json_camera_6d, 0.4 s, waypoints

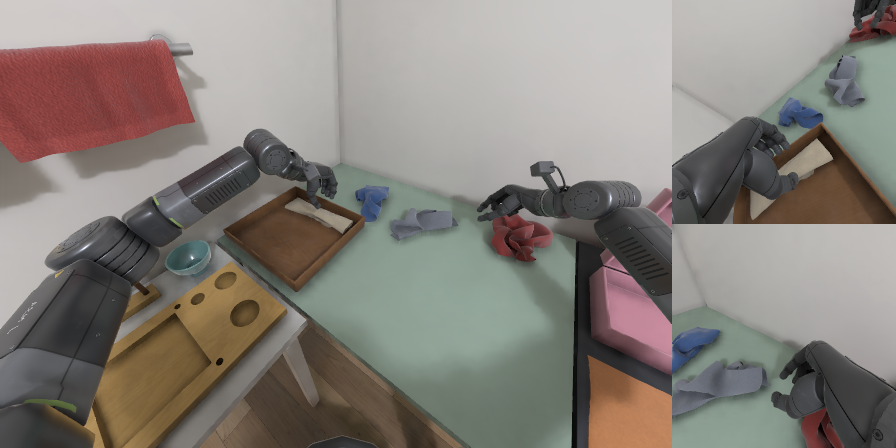R 395 -30 604, -48 46 74, 37 -67 65, 11, tips 15 28 124, 15 65 125, 7 44 75, -10 40 66, -22 39 60. L -33 -69 623, 12 67 73, -64 61 -46, 36, tips 15 -21 124, 21 -72 125, 4 -72 125, -13 -73 122, -27 -74 109. Base. Head 12 32. Camera 1262, -4 -75 -66
{"right": {"position": [0.395, -0.030, 0.604], "rotation": [-0.796, -0.585, -0.152, 0.365, -0.666, 0.651], "gripper": 0.011, "thumb": [0.015, 0.028, 0.124], "index": [0.015, 0.065, 0.125], "middle": [0.007, 0.044, 0.075], "ring": [-0.010, 0.040, 0.066], "little": [-0.022, 0.039, 0.060]}, "left": {"position": [-0.033, -0.069, 0.623], "rotation": [0.757, 0.414, -0.505, -0.642, 0.614, -0.458], "gripper": 0.036, "thumb": [0.015, -0.021, 0.124], "index": [0.021, -0.072, 0.125], "middle": [0.004, -0.072, 0.125], "ring": [-0.013, -0.073, 0.122], "little": [-0.027, -0.074, 0.109]}, "base": [0.000, 0.000, 0.000], "head": [0.202, 0.550]}

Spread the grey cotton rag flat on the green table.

{"right": {"position": [0.392, -0.026, 0.655], "rotation": [-0.753, -0.653, -0.082, 0.452, -0.603, 0.658], "gripper": 0.011, "thumb": [0.015, 0.028, 0.124], "index": [0.015, 0.065, 0.126], "middle": [0.007, 0.044, 0.075], "ring": [-0.010, 0.040, 0.066], "little": [-0.022, 0.039, 0.060]}, "left": {"position": [-0.033, -0.069, 0.623], "rotation": [0.757, 0.414, -0.506, -0.642, 0.615, -0.458], "gripper": 0.036, "thumb": [0.015, -0.021, 0.124], "index": [0.021, -0.072, 0.125], "middle": [0.004, -0.071, 0.126], "ring": [-0.013, -0.072, 0.122], "little": [-0.027, -0.075, 0.109]}, "base": [0.000, 0.000, 0.000], "head": [0.202, 0.550]}
